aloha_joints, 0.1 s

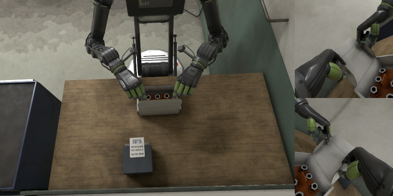R joints 28 21 -20 115 36 -51 -4, 560 -73 1003, 59 34 -73, 57 48 67, 15, tips 14 24 125, 15 64 126, 7 44 75, -10 40 66, -21 39 60. L joints 27 21 -20 116 36 -49 -4, 556 68 1005, 60 -36 -71, -55 46 -70, 12, tips 13 -27 125, 15 -65 126, 6 -43 74, -9 -40 66, -21 -39 59. Torso joints 395. Base. Camera 888 -31 1774, -39 -3 -92, 2 100 -4
[0.471, 0.367, -0.351, 2.022, 0.625, -0.854, -0.063, 0.13, 0.013, -0.027, 0.125, 0.015, -0.065, 0.126, 0.006, -0.043, 0.074, -0.009, -0.040, 0.066, -0.021, -0.039, 0.059, 0.492, 0.368, -0.347, 2.007, 0.634, -0.891, -0.074, 0.15, 0.014, 0.024, 0.125, 0.015, 0.064, 0.126, 0.007, 0.044, 0.075, -0.010, 0.040, 0.066, -0.021, 0.039, 0.060, 0.395, 0.000, 0.000, 0.000]

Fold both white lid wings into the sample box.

[0.554, 0.481, -0.427, 1.983, 0.816, -0.824, -0.229, 0.10, 0.015, -0.027, 0.124, 0.016, -0.059, 0.126, 0.006, -0.044, 0.075, -0.010, -0.040, 0.066, -0.021, -0.039, 0.059, 0.573, 0.477, -0.419, 1.965, 0.833, -0.862, -0.254, 0.14, 0.015, 0.023, 0.124, 0.016, 0.058, 0.126, 0.007, 0.044, 0.074, -0.010, 0.040, 0.066, -0.021, 0.039, 0.059, 0.395, 0.000, 0.000, 0.000]
